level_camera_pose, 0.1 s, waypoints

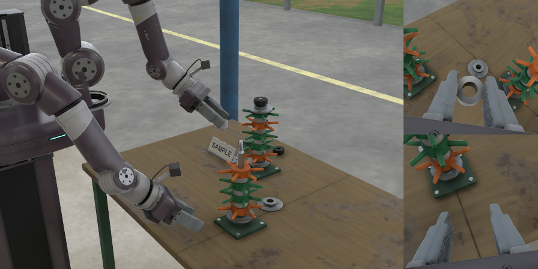R -38 644 965, 69 66 28, 37 0 -93, 50. L 43 499 1235, 74 64 -21, -29 1 -96, 34. Base. Camera 731, -1 40 91, 100 2 0
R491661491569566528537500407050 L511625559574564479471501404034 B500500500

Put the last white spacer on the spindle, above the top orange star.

L517617534567563461449501414000 B501500500
